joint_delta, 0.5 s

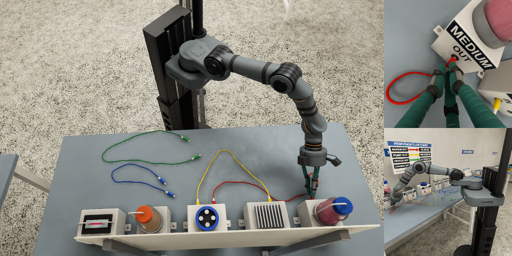R joints 3 -8 69 74 -94 38 -153, 816 -113 57, 52 -49 -70, 45 -54 71, 10. Torso joints 935. Base. Camera 668 -635 1122, -37 35 -86, 75 67 -5

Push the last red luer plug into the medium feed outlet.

R504515522456509496474491 B500500500
